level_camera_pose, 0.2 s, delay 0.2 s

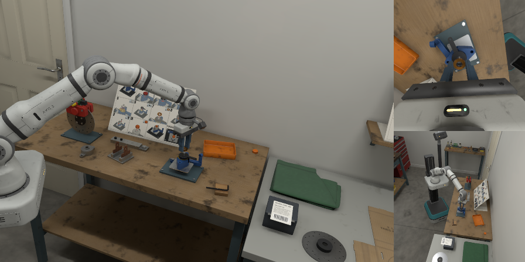R 19 726 1196, 0 100 0, -63 0 -77, 29. Base. Camera 852, 5 47 88, 99 -10 0
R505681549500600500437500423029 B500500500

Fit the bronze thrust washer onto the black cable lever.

R505682549500600500437500423000
